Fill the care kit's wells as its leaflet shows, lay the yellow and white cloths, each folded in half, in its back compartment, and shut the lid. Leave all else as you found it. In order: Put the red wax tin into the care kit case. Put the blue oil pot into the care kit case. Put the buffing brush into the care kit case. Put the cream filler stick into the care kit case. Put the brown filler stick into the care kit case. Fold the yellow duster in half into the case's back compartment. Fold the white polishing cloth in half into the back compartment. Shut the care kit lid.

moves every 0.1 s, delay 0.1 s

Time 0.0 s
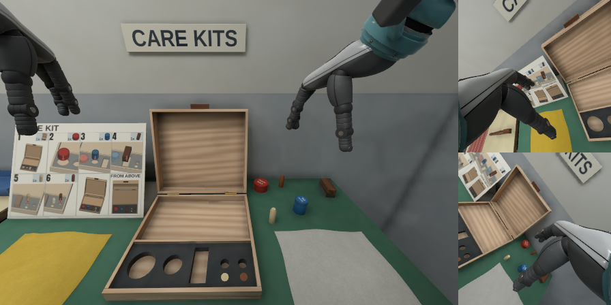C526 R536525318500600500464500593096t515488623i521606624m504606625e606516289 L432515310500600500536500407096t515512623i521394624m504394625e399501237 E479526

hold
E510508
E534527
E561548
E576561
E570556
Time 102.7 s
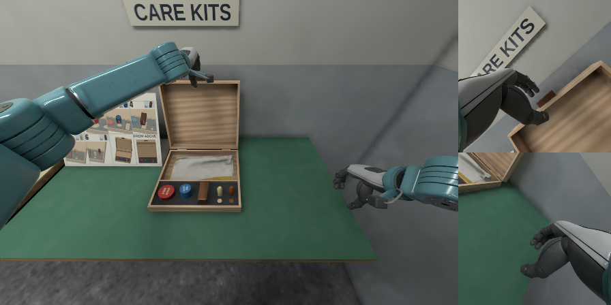C543 R581600312500600501500499600048t515515624i524578625m507579625e632542238 L469549402500579561500561421048t515485625i524422626m506422625e418539299 E500543

R510500493499500500500 L500502509
hold
hold
hold
hold
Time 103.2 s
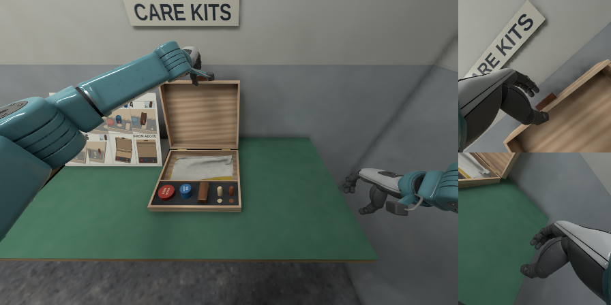C543 R585600309500600500500500600048t515515624i524578625m507579625e633542230 L469550405500579562500562421048t515485625i524422626m506422625e423539300 E500543

R492500506t500504500i500498500m500497500
R484499513501500500500t500509500i500492500m500492500
R473499521503500500500t500512500i500488500m500488500
R464499527504501500500t500511500i500488500m500488500 L500500501
R458499531504501500500t500510500i500489500m500489500e482499558
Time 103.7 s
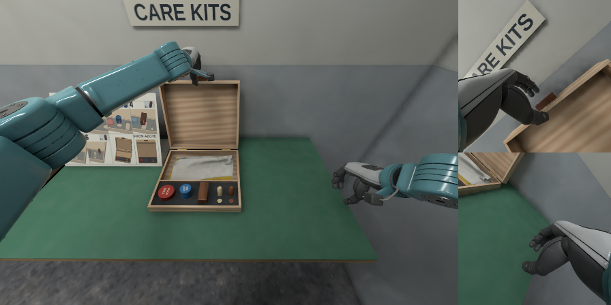C543 R576600316500600503500497600031t515524624i524569625m507570625e632542239 L469550405500579562500562421048t515485625i524422626m506422625e423539300 E500543

R455499533504500500500t500505500i500495500m500495500e476497559
R454499533505500500500i500496500m500496500
R454500532505500500500t500502500
R454502531505500500500t500503499i500497499m500497499
R453504530505500500500t500501500i500499500m500499500e463503543
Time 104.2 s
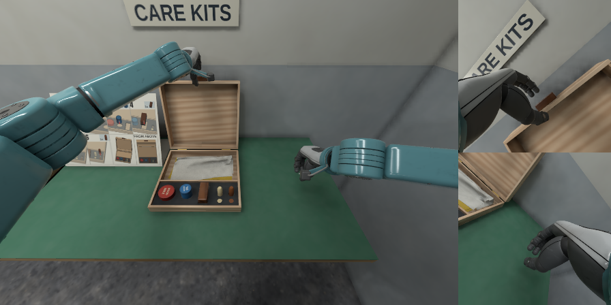C543 R552600334500599510501490599015t515531624i524561625m507561625e619542270 L469550405500579562500562421048t515485625i524422626m506422625e423539300 E500543

R452506528505500500500t500503499i500498499m500498499
R451508526505499500500t500509498i499496499m499495499
R451510524505499500500t499500500i501500500m499500500
R451511523505500500500t500504499i500498500m500498499e453511526
R450512523505500500500t500495502i501503501m501504501e451511522
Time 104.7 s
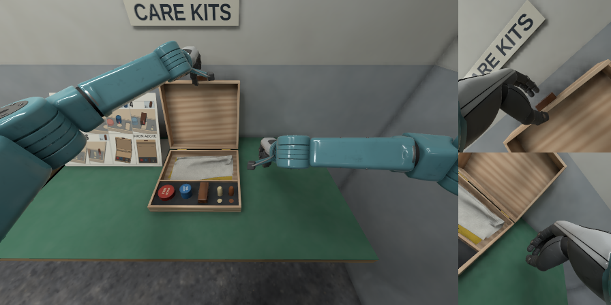C543 R526604349500598518500482598007t515536623i524558625m506558624e597546290 L469550405500579562500562421048t515485625i524422626m506422625e423539300 E500543

R450513522505500500500t500497501e450513518
R453514521504500500500m500503501e452514513
R458515519504500500500e455514508 L500500500
R468517515504500500500e465514503
R479521511e474514500
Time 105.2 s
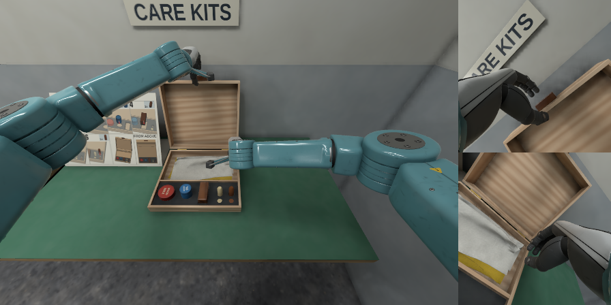C543 R501611360501597526501474597013t515533624i524560625m506561625e570553299 L469550405500579562500562421048t515485625i524422626m506422625e423539300 E500543

R489525508e484515498
R496527506e490515497
R499524508e492513497
R501518513e491510497
R500510517e490505498
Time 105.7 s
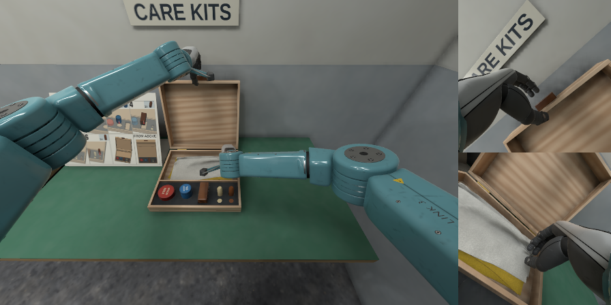C543 R496623364501596527501473596013t515533624i524560625m506561625e560561298 L469550405500579562500562421048t515485625i524422626m506422625e423539300 E500543

R500503520e489502499
R500500522e488500499
R501499522e487500499
R500497520e487499499
R500492515e492496500
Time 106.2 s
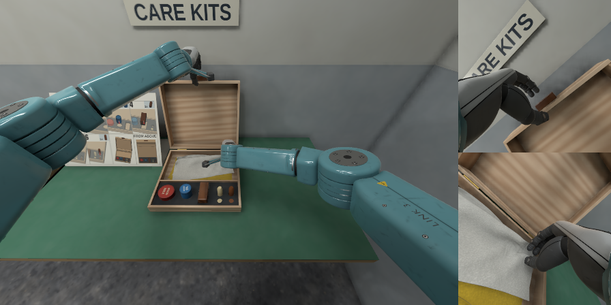C543 R497625376501596527501473596013t515533624i524560625m506561625e553562298 L469550405500579562500562421048t515485625i524422626m506422625e423539300 E500543

R501479504e506488503
R503467492e520481505
R511466482499500501500e533478505
R520470474497500500500
R529475468495500500500
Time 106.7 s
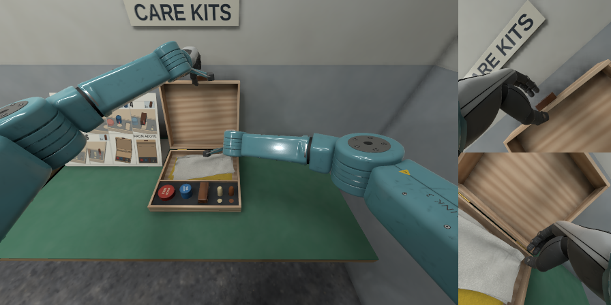C543 R500612373500596526501474596013t515533624i524560625m506561625e559555300 L469550405500579562500562421048t515485625i524422626m506422625e423539300 E500543

R534480464494500500500
R538484462493500500500e549484491
R541487463493500500500e548484487
R544490465492500499500e547487483
R545492466492500499500e546489479
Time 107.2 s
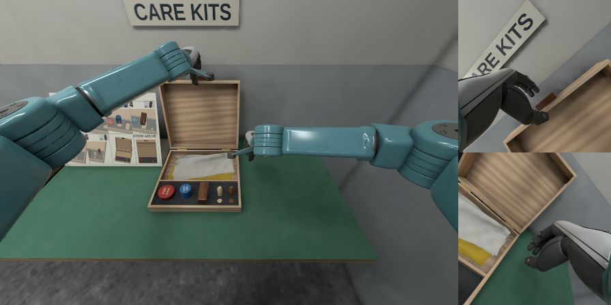C543 R519602354500599516500484599013t515533624i524560625m506561625e584546296 L469550405500579562500562421048t515485625i524422626m506422625e423539300 E500543

R546495467492500500500e545491475
R547496468492500500500e544492471
R545497470493500500500e540494469
R541498473494500500500e536495468
R532499480495500499500
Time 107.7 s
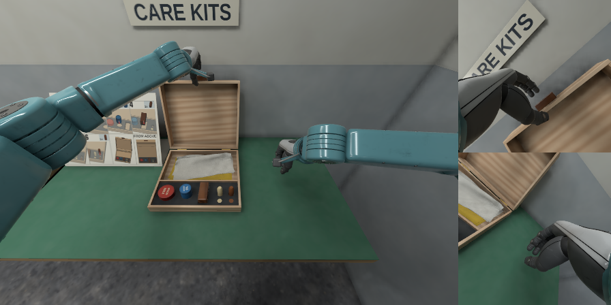C543 R543599337499600504500496600013t515533624i524560625m506561625e608542282 L469550405500579562500562421048t515485625i524422626m506422625e423539300 E500543

R521499487496501499500
R510500493
R503500498499500500500
hold
hold
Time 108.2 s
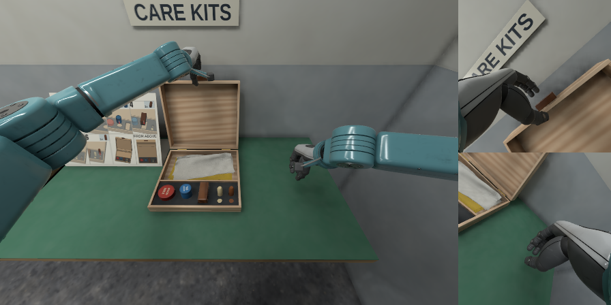C543 R550599331500600500500500600013t515533624i524560625m506561625e616541274 L469550405500579562500562421048t515485625i524422626m506422625e423539300 E500543

L498500491t500496500i500503500m500503500
L496500480t500490500i500509500m500508500
L491504468t500487500i500512500m500512500
L488510459499500500500t500487500i500513500m500512500e461507487
L485522459496500500500t500495500i500503500m500505500e462508485
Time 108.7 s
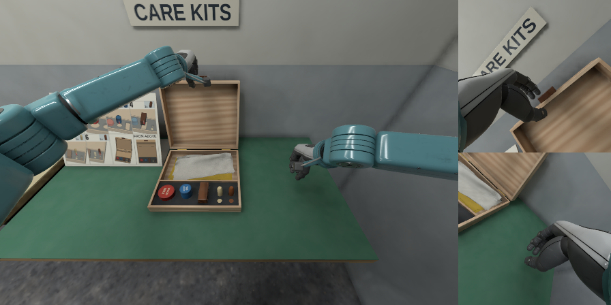C543 R550599332500600500500500600013t515533624i524560625m506561625e616541274 L467550397500579562500562421034t515478625i524429626m506429625e415541298 E500543

L483534464493500500500t500493498i499504499m500503499
L482543472491500500500t500499500i500503500m500502500
R500500500 L482548478490500500500t500497499i500503500m500501500
L482550481490500500500t501491497i499505498m500505498e482515487
L483550482490500500500t500499500i500502500m500502500e484513487
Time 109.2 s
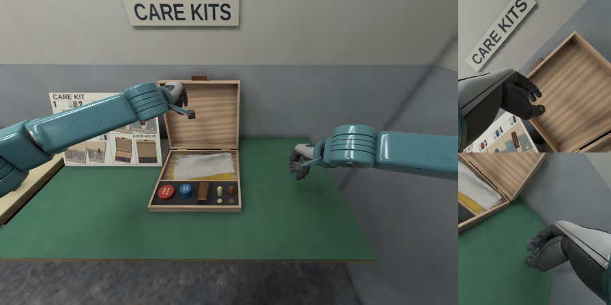C543 R550599331500600500500500600013t515533624i524560625m506561625e616541274 L457571378500586551500551414017t515469624i524438626m506436625e398548290 E500543

L484550484491500500500t500498500i500502500e487514488
L485552487491500500500t500492498i500505499m500503499e490516489
L486553490492500500500t500502501i500499500m500501501e494517492
L488552494492500500500t500498499i500502499m500502499
L491548497492500500500t501494498i499503499m500504499
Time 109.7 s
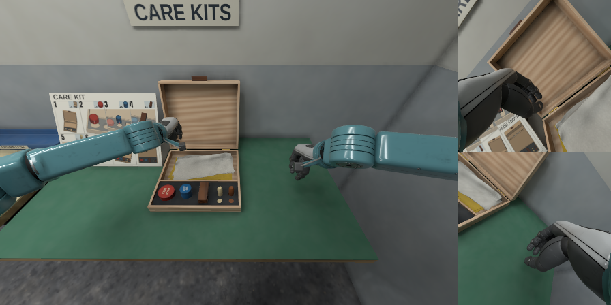C543 R550599332500600500500500600013t515533624i524560625m506561625e616541274 L449597371500593538500538407005t516461622i523443624m506440624e392557284 E500543

L494542499493500500500t500503501i500498501m500499501
L496535500t499505502
L497529501
L499527501m500499500e506509500
L500525503e507508502
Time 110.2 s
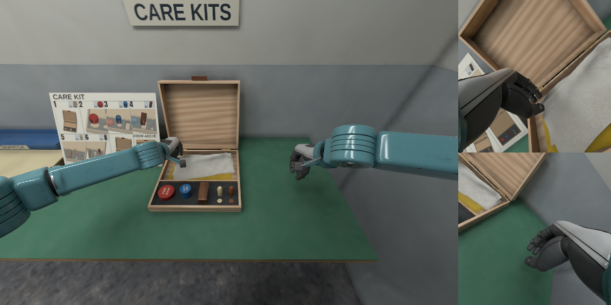C543 R550599331500600500500500600013t515533624i524560625m506561625e616541274 L446618370500596529500529404012t515466624i523439625m506439626e394565282 E500543

L500515508500500500500e509506504
L500507513
L500501516
L500500516
L500497515
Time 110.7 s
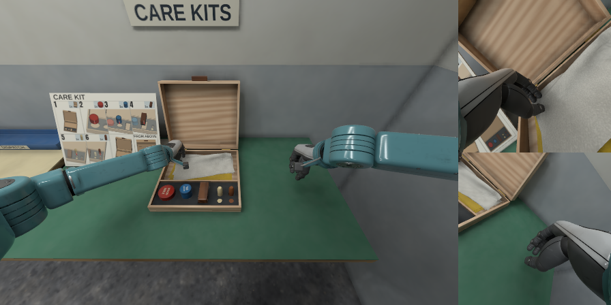C543 R550599332500600500500500600013t515533624i524560625m506561625e616541274 L446626376500596529500529404013t515467625i524439625m506439625e398567285 E500543

L500494512
L501483504
L502472496
L503466491
L505462491501500500500e488482499
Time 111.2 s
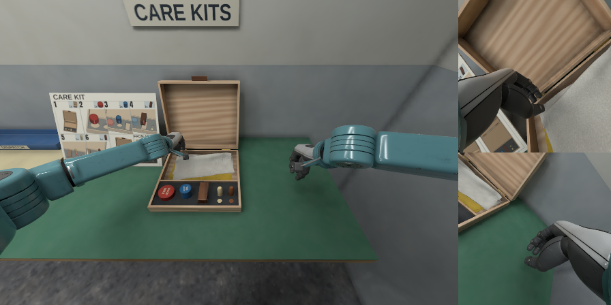C543 R550599332500600500500500600013t515533624i524560625m506561625e616541274 L447617378500596529500529404013t515467625i524439625m506439625e399564287 E500543

L507460491504500500500e489482499
L508460492506500500500
L507467494505500500500
L506477496503500500500
L503489498502500500500
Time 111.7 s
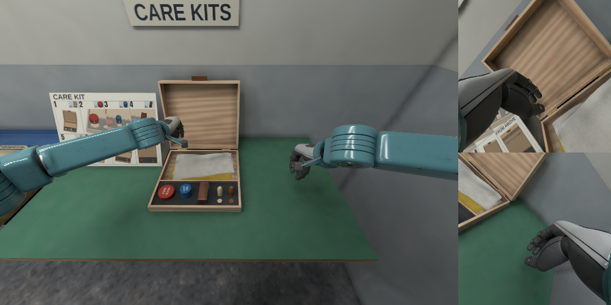C543 R550599331500600500500500600013t515533624i524560625m506561625e616541274 L450597374500593536500536407013t515467625i524439625m506439625e394556286 E500543

hold
hold
hold
hold
L498507495496500500500t500502500i500498500m500498500
L496514489493500500500t500508500i500492500m500492500
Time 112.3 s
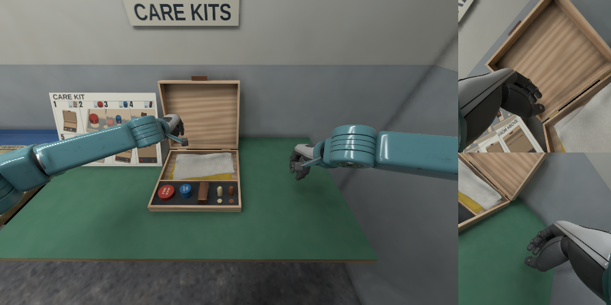C543 R550599331500600500500500600013t515533624i524560625m506561625e616541274 L451596374500593537500537407013t515467625i524439625m506439625e394556286 E500543

L493521483491500500500t500513500i500487500m500487500
L492526479491500500500t500515500i500485500m500485500
L492529479491500500500e492505492
L493528482492500500500e494503494
L495527487495500500500
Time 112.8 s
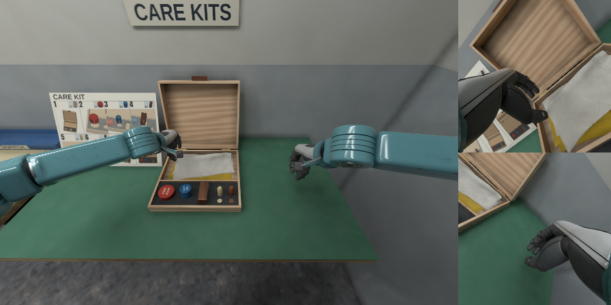C543 R550599331500600500500500600013t515533624i524560625m506561625e616541274 L447609364500598522500522402045t515483625i524423626m506423625e391558282 E500543

L496527491
L498525494
L499522496
L500518498
L500515500
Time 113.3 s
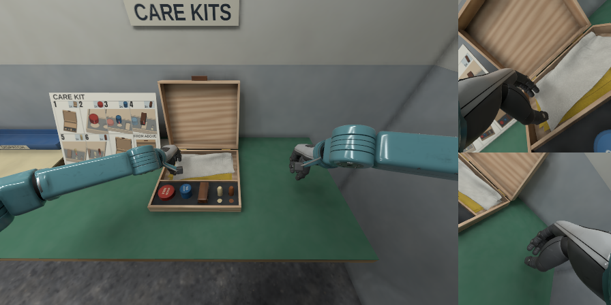C543 R550599331500600500500500600013t515533624i524560625m506561625e616541274 L445621360500598519500519402047t515484625i524422626m506422625e390563280 E500543

L500511500
L500506501
L500503502
L500500505
L500499508
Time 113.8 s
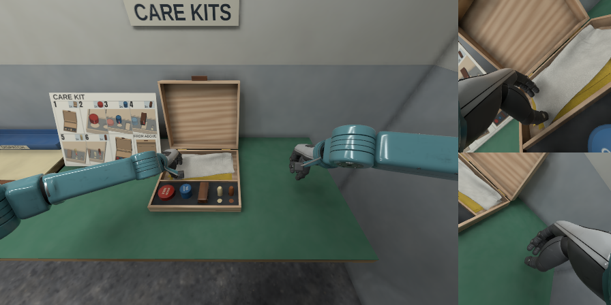C543 R550599331500600500500500600013t515533624i524560625m506561625e616541274 L445626360500598519500519402047t515484625i524422626m506422625e391566280 E500543

L499498510
L499498511
L499498511
L499499511e505495506
L499498511
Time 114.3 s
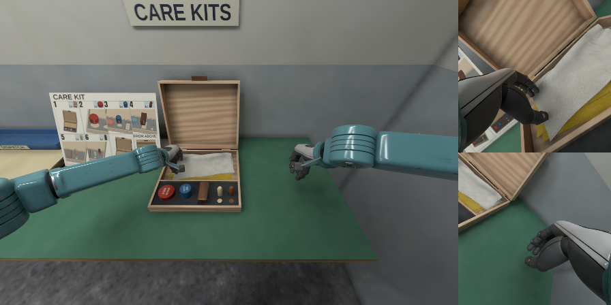C543 R550599331500600500500500600013t515533624i524560625m506561625e616541274 L445625366500598519500519402047t515484625i524422626m506422625e393565282 E500543

L499498513
L500499515
L501498517
L500497515
L501487508
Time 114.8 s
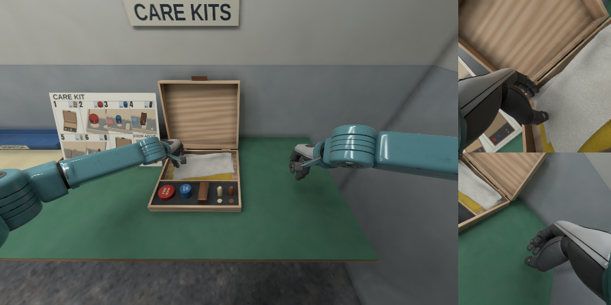C543 R550599331500600500500500600013t515533624i524560625m506561625e616541274 L445624373500598519500519402047t515484625i524422626m506422625e398564286 E500543

L502475500
L504466495503500500500
L506463493506500500500
L509461494507500500500e491485498
L511462495507500500500
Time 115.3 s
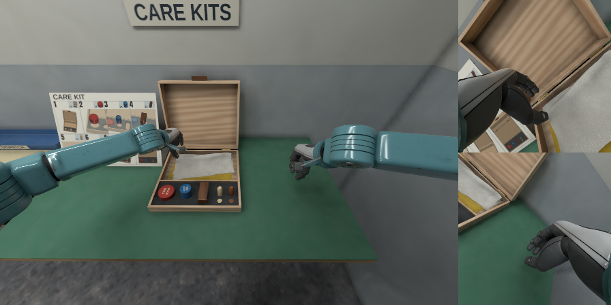C543 R550599331500600500500500600013t515533624i524560625m506561625e616541274 L447609373500597525500525403047t515484625i524422626m506422625e395559286 E500543

L510469497507500500500
L507478498506500500500
L504488499
L502496499501500500500
hold
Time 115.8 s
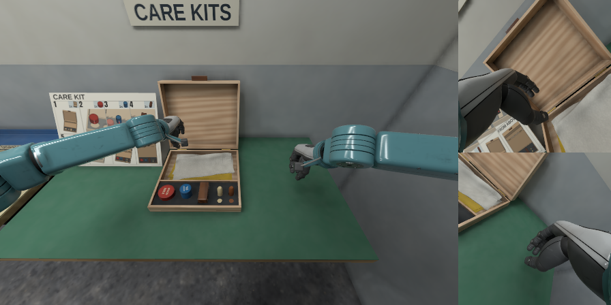C543 R550599331500600500500500600013t515533624i524560625m506561625e616541274 L451596372500594534500534406047t515484625i524422626m506422625e394555286 E500543

hold
hold
hold
L499501500
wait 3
L496509499497500500500
